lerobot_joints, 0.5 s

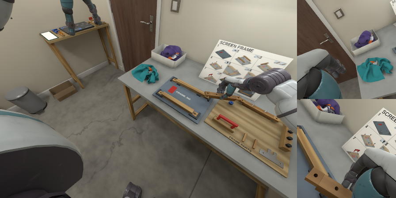R joints 87 49 -66 102 53 -61 35, 792 -175 103, 1 4 -100, 95 32 2, 24, tips 21 35 153, 29 79 154, 5 80 154. L joints 36 80 28 119 82 -95 24, 541 517 446, 0 0 -100, -100 0 0, 119, tips 21 13 152, 30 -130 154, 6 -130 154. Torso joints 450. Base. Camera 198 35 600, 55 29 -78, 46 -89 0
{"right_j1.pos": 86.6, "right_j2.pos": 48.9, "right_j3.pos": -66.3, "right_j4.pos": 102.4, "right_j5.pos": 52.8, "right_j6.pos": -60.8, "right_j7.pos": 34.9, "right_grip.pos": 20, "right_thumb_x.pos": 21.4, "right_thumb_y.pos": 34.6, "right_thumb_z.pos": 153.0, "right_index_x.pos": 29.2, "right_index_y.pos": 79.1, "right_index_z.pos": 154.4, "right_middle_x.pos": 5.2, "right_middle_y.pos": 79.6, "right_middle_z.pos": 154.1, "left_j1.pos": 36.5, "left_j2.pos": 79.7, "left_j3.pos": 27.6, "left_j4.pos": 119.2, "left_j5.pos": 82.2, "left_j6.pos": -95.0, "left_j7.pos": 24.1, "left_grip.pos": 100, "left_thumb_x.pos": 21.4, "left_thumb_y.pos": 13.5, "left_thumb_z.pos": 151.9, "left_index_x.pos": 29.9, "left_index_y.pos": -129.6, "left_index_z.pos": 153.6, "left_middle_x.pos": 5.7, "left_middle_y.pos": -130.1, "left_middle_z.pos": 154.5, "t1.pos": 450.5, "forward.pos": 0.0, "left.pos": 0.0, "turn_left.pos": 0.0}

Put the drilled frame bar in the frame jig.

{"right_j1.pos": 88.9, "right_j2.pos": 39.9, "right_j3.pos": -68.4, "right_j4.pos": 98.9, "right_j5.pos": 61.5, "right_j6.pos": -56.8, "right_j7.pos": 17.7, "right_grip.pos": 8, "right_thumb_x.pos": 23.5, "right_thumb_y.pos": 56.6, "right_thumb_z.pos": 146.8, "right_index_x.pos": 29.0, "right_index_y.pos": 64.6, "right_index_z.pos": 149.5, "right_middle_x.pos": 5.6, "right_middle_y.pos": 72.5, "right_middle_z.pos": 151.7, "left_j1.pos": 36.4, "left_j2.pos": 79.4, "left_j3.pos": 27.7, "left_j4.pos": 119.2, "left_j5.pos": 82.0, "left_j6.pos": -95.1, "left_j7.pos": 24.1, "left_grip.pos": 100, "left_thumb_x.pos": 21.4, "left_thumb_y.pos": 13.5, "left_thumb_z.pos": 151.9, "left_index_x.pos": 29.9, "left_index_y.pos": -129.6, "left_index_z.pos": 153.6, "left_middle_x.pos": 5.7, "left_middle_y.pos": -130.1, "left_middle_z.pos": 154.5, "t1.pos": 451.2, "forward.pos": 0.0, "left.pos": -0.2, "turn_left.pos": 0.0}
